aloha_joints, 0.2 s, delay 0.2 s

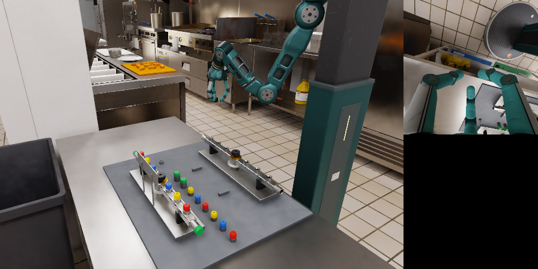R joints -46 15 123 -35 -110 -143, 373 219 172, 0 0 -100, -98 20 0, 33, tips 0 -25 152, 22 13 153, -21 12 152. Torso joints 637. Base. Camera -727 972 571, 78 -47 -41, -52 -86 0
[-0.805, 0.267, 2.144, -0.619, -1.920, -2.495, 0.22, 0.000, -0.025, 0.152, 0.022, 0.013, 0.153, -0.021, 0.012, 0.152, 0.637, 0.000, 0.000, 0.000]

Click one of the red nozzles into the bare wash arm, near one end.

[-0.810, 0.268, 2.143, -0.622, -1.923, -2.493, 0.23, 0.000, -0.025, 0.152, 0.022, 0.013, 0.153, -0.022, 0.012, 0.152, 0.637, -0.011, 0.000, -0.021]
